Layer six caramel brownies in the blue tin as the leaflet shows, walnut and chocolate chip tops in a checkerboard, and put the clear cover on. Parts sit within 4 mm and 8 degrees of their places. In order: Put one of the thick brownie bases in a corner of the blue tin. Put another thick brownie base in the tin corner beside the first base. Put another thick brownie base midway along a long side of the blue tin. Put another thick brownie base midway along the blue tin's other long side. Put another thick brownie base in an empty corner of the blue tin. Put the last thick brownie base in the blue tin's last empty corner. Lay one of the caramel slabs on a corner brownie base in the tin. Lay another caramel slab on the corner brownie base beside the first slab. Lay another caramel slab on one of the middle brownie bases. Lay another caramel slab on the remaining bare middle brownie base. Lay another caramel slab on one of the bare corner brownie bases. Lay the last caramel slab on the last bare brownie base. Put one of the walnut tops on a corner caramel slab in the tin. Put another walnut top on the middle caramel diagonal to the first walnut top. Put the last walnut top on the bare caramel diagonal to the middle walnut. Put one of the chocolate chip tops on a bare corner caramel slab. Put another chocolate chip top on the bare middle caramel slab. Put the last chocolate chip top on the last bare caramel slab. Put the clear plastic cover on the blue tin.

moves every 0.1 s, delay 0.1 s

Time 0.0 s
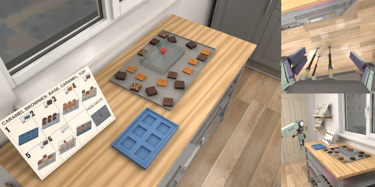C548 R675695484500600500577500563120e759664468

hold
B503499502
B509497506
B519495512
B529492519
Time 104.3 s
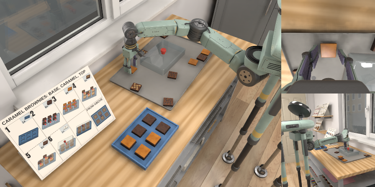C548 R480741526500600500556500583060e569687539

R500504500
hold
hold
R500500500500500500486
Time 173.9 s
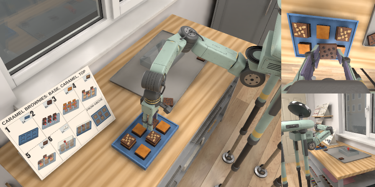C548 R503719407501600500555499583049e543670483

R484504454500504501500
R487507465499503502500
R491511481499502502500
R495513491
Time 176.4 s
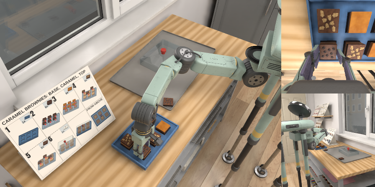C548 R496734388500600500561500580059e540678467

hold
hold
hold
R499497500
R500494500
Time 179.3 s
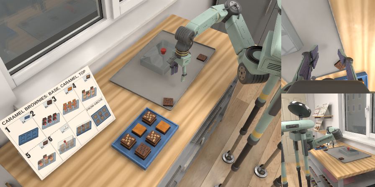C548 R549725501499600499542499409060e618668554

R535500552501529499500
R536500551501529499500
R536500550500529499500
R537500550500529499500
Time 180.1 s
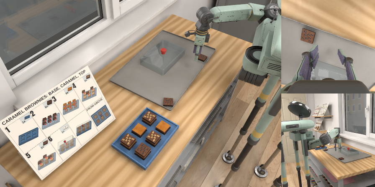C548 R578725540500600499464499407060e668672546

R528503535500521499500
R521506526500516499500
R512510517501510499500
R506513509501505500500
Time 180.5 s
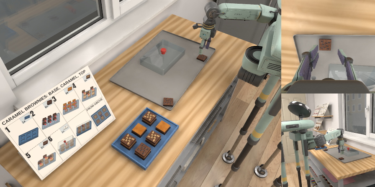C548 R588728552500600500442500419060e677673541

R502513503
R500511500
R500507500
R500505500
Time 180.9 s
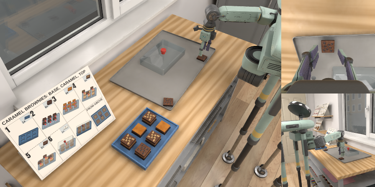C548 R588732552500600500441500419060e678675541

hold
hold
hold
R500506500
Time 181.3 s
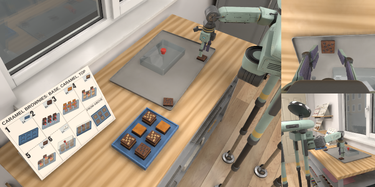C548 R588732552500600500441500419060e678675541

R501512500500499500500
R500516500
R500516500
R500514500e499510503
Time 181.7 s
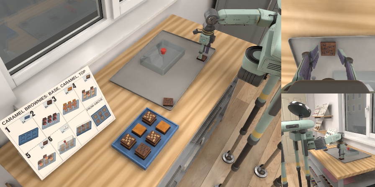C548 R588738552500600500442500419060e678678542

R501511500
R500506500
R500503500
hold
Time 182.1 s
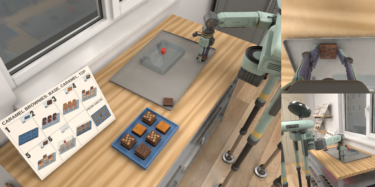C548 R588741552500600500442500419060e678681542

hold
R500500500500500500486
hold
hold
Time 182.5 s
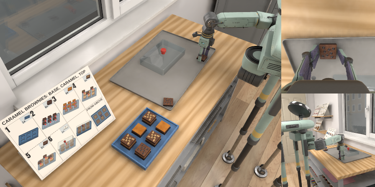C548 R588741552500600500442500419054e678681542

hold
hold
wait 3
R500493500
R500485500
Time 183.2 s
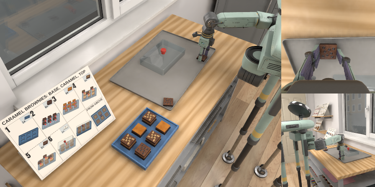C548 R588741552500600500442500419049e678680542

R500475500
R499469499
R495465494
R490466487
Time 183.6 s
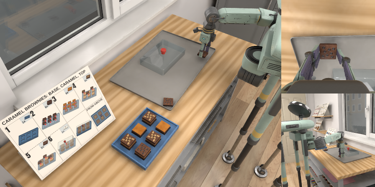C548 R588728551500600500442500419049e677674541

R482472477
R474482468
R467491458e465487514
R464497453e457498521
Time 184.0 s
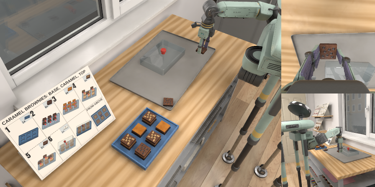C548 R579720541500600500442500419049e667667544

R462500450e451497520
R462500450e444502520
R462500450499501500500e440500516
R461501449e433505514
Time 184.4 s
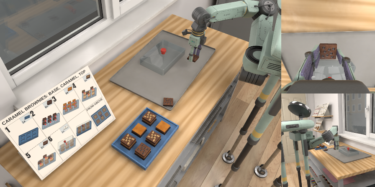C548 R563719520500600500442500419049e643666552

R463501450e434501506
R463500449e430507502
R462500448e430502495
R463500449e433497487
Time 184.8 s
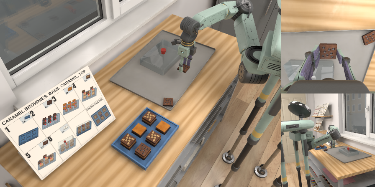C548 R547719499501600500441501419049e614667553

R463500448e431503482
R463500448e435504477
R464501449500501501500e442497471
R464500448e442502467
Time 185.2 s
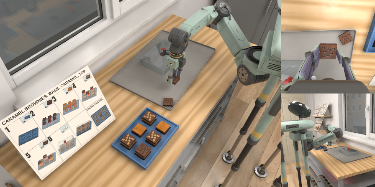C548 R532720477501600500441501419049e587666544

R464499447e443509465
R464500448e449507461
R464501448e455501456
R465500447
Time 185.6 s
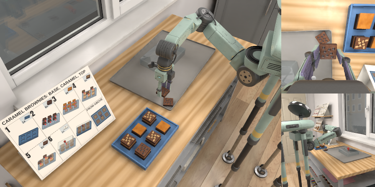C548 R517720455501600500440501420049e564669527

R464500447
R465500448
R467500451
R469500454
